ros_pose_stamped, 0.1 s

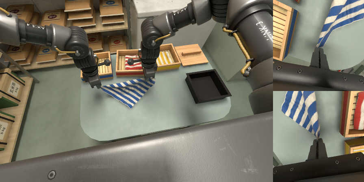R 504 -141 106, -1 0 -100, 100 0 -1, 3. L 505 124 107, 0 0 -100, -98 -17 0, 2. Camera 115 -12 686, 48 -9 -87, -18 -98 0
right_pose: {position: {x: 0.5038, y: -0.1408, z: 0.1062}, orientation: {x: -0.707, y: -0.708, z: 0.004, w: 0.002}}
right_gripper: {position: 0.0033}
left_pose: {position: {x: 0.5049, y: 0.1241, z: 0.1071}, orientation: {x: 0.766, y: -0.642, z: 0.001, w: 0.001}}
left_gripper: {position: 0.0016}

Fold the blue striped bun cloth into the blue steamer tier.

right_pose: {position: {x: 0.5192, y: -0.1406, z: 0.0920}, orientation: {x: -0.707, y: -0.708, z: 0.002, w: 0.001}}
right_gripper: {position: 0.0047}
left_pose: {position: {x: 0.5203, y: 0.1243, z: 0.0929}, orientation: {x: 0.767, y: -0.642, z: 0.002, w: 0.000}}
left_gripper: {position: 0.0000}
